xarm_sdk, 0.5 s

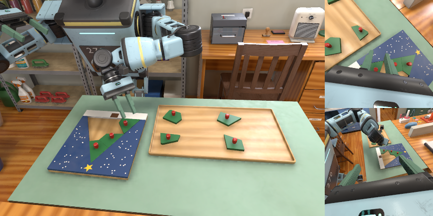R 412 -129 343, 15 85 -51, 99 -10 13, 110. L 542 222 104, 51 44 -75, 66 -75 1, 32. Base. Camera 1134 441 593, -78 -13 -61, -13 99 -4
right.set_servo_cartesian([411.9, -129.2, 342.8, 165.5, -58.3, 96.5])
right.set_gripper_position(850)
left.set_servo_cartesian([542.0, 222.2, 103.6, 179.5, -41.8, 41.5])
left.set_gripper_position(245)
base.move(0.0, 0.0, 0.0)

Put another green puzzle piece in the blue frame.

right.set_servo_cartesian([412.2, -129.3, 342.7, 165.5, -58.3, 96.5])
left.set_servo_cartesian([465.9, 320.2, 98.4, 179.9, -39.6, 42.5])
base.move(0.0, -0.1, 0.0)
